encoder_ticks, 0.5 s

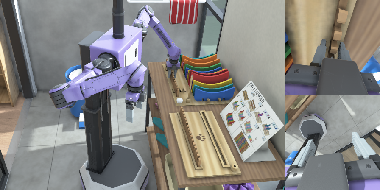R joints 78 101 130 122 -12 -147 85, 329 -428 419, 0 0 -100, 0 -100 0, 94. L joints 62 108 72 115 -89 -54 -36, 250 514 43, 0 0 -100, -88 -47 0, 32. Torso joints 830. Base. Camera 703 -1364 1244, -28 76 -59, 93 37 4
2940,3201,3526,3441,1908,373,3015,94,2755,3275,2870,3357,1040,1428,1636,32,830,0,0,2048

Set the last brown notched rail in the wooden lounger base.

2940,3200,3526,3441,1908,373,3016,94,2755,3274,2870,3356,1038,1430,1636,6,830,0,0,2048
